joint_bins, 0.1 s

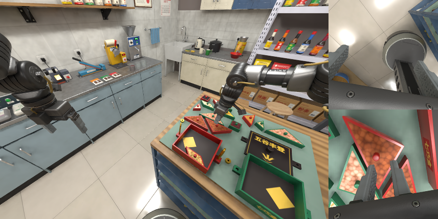R joints 109 34 -121 88 -70 17 -81, 578 -314 97, 0 1 -100, -70 72 1, 24. L joints 145 53 -127 129 -78 29 159, 394 364 243, 0 0 -100, 0 -100 0, 110. Torso joints 749. Base. Camera 135 0 572, 75 0 -66, 0 -100 0

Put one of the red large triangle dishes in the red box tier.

127 129 127 125 128 128 129 56 128 128 128 128 128 128 128 255 128 128 128 128
